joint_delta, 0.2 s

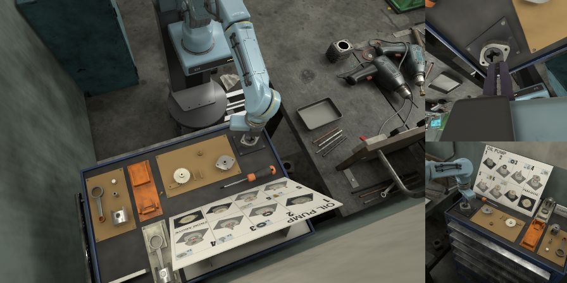R joints 3 42 2 70 -25 80 -1, 679 -20 72, 2 -2 -100, -38 -93 1, 6. Torso joints 525. Base. Camera 988 -299 874, -37 17 -91, 35 94 3

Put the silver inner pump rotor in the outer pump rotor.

R496503502497500500499494 B500500500
